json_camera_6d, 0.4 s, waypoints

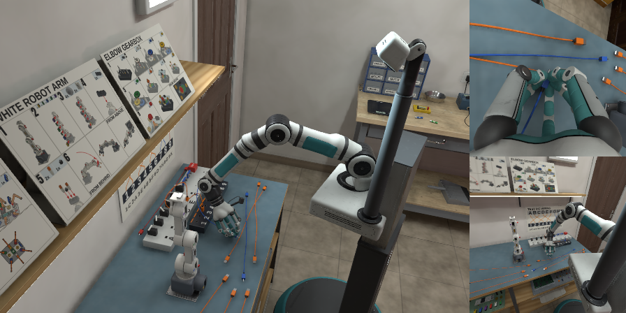R -1 339 1804, 47 88 11, -76 46 -46, 11, tips 0 -13 145, 11 -4 144, 7 9 144, -7 15 145, -14 -8 145. Base. Camera 1289, 5 -85 -53
{"arm": {"position": [-0.001, 0.339, 1.804], "rotation": [0.452, -0.135, -0.882, -0.759, 0.461, -0.459], "gripper": 0.011, "thumb": [0.000, -0.013, 0.145], "index": [0.011, -0.004, 0.144], "middle": [0.007, 0.009, 0.144], "ring": [-0.007, 0.015, 0.145], "little": [-0.014, -0.008, 0.145]}, "base": [0.000, 0.000, 0.000]}

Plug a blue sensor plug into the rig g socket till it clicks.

{"arm": {"position": [-0.001, 0.302, 1.788], "rotation": [0.452, -0.118, -0.884, -0.766, 0.457, -0.452], "gripper": 0.000, "thumb": [0.000, -0.012, 0.144], "index": [0.009, -0.003, 0.143], "middle": [0.006, 0.008, 0.143], "ring": [-0.006, 0.007, 0.142], "little": [-0.010, -0.002, 0.142]}, "base": [0.000, 0.000, 0.000]}
